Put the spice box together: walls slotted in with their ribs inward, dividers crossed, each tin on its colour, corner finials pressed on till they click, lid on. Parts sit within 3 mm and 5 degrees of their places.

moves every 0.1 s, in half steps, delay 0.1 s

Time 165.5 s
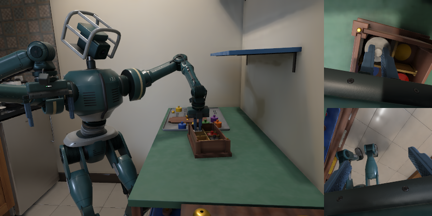C512 R411547422500600501420500440110e341517424 L545598539500598520600500502013e529508592

hold
L499502498
L499500496
hold
L499500498500500500510
hold
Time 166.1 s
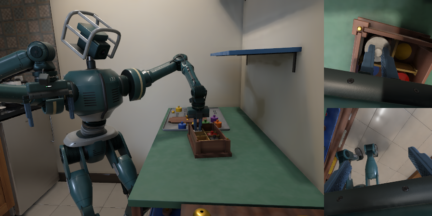C512 R411547421500600501420500440110e341517424 L545598538500598520600500502013e530508591

hold
hold
hold
hold
L500484500
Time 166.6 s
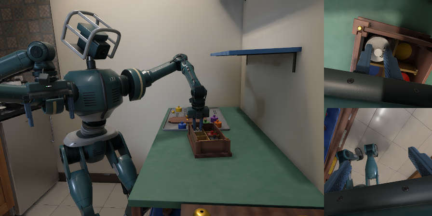C512 R411547421500600501420500440110e341517424 L545598538500598520600500502023e530508591

L499466503
L501452508
L506446519
L514462550500502500500e471492547
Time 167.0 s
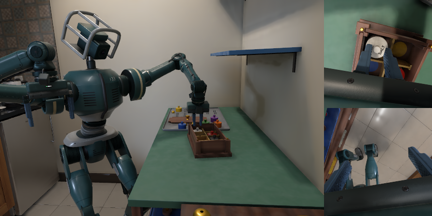C512 R411547421500600501420500440110e341517424 L545588540500598520600500502023e526506596

L521486579500502500503e461486554
L522500598500504500500e451470549
L524504610502504499500
L523506619502502499500
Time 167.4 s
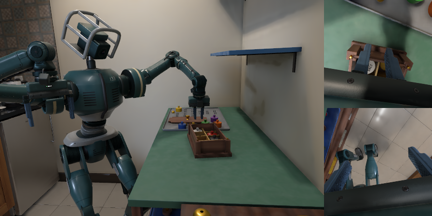C512 R411547421500600501420500440110e341517424 L550587561500598520600500500026e515500607

L520506622502502499500
L514506624502504499500
L510506625502504499503
L506506624
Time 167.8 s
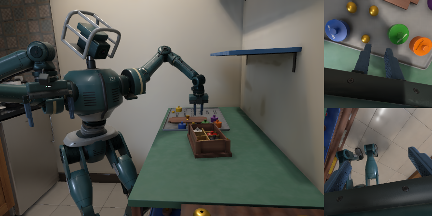C512 R411547421500600501420500440110e341517424 L553588588501598520600500497029e503493614

L501506623503504501500
L499506622
L495506623502504499500
L490506623
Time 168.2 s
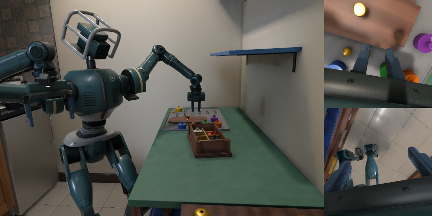C512 R411547421500600501420500440110e341517424 L553590615501598520600500495029e494493620

L488504621500504500500
L484504622
L480506622503502501500
L477506619503504501500
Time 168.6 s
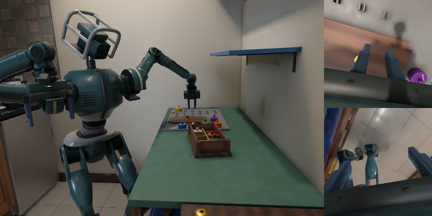C512 R411547422500600501420500440110e341517424 L550591642501598520600500493029e486497626

L475506619502504499500e476524522
L470504618
L468504617502504499500
L465506616
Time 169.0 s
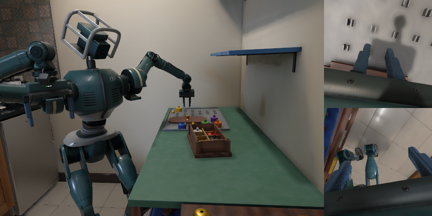C512 R411547421500600501420500440110e340517424 L543593669503598520600499490029e481504632

L462506613501504502500
L460504607
L462504600502502499500
L472502576502502499500
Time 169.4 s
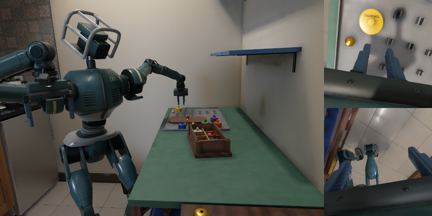C512 R411547422500600501420500440110e340517424 L534594693503598520599500488029e478516636

L482502548
L493500523
hold
L500500500
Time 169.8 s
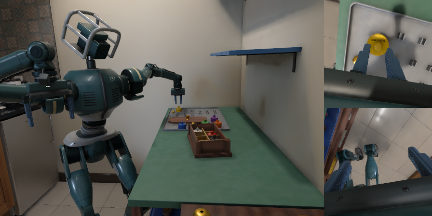C512 R411547421500600501420500440110e340517424 L532594699503598520599500488029e479521637

hold
hold
L501510502
L503524503e512510498
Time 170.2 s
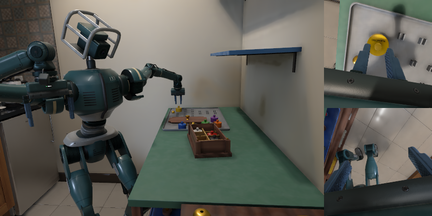C512 R411547421500600501420500440110e341517424 L532595699503598520599500488029e479521637

L503532501501500502500
L502530499
L500520500
hold
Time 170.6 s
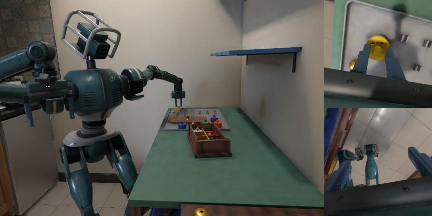C512 R411547422500600501420500440110e341517424 L532601700502598521599501488029e481524637

L500500500
L500500500500500500480
hold
hold
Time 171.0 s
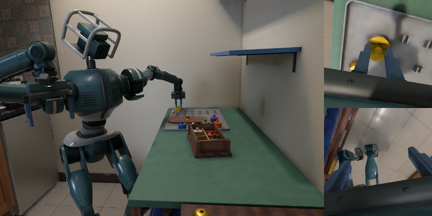C512 R411547422500600501420500440110e341517424 L532602700502598521599501488018e481524637

hold
hold
hold
L502482499
L504468492500502500500
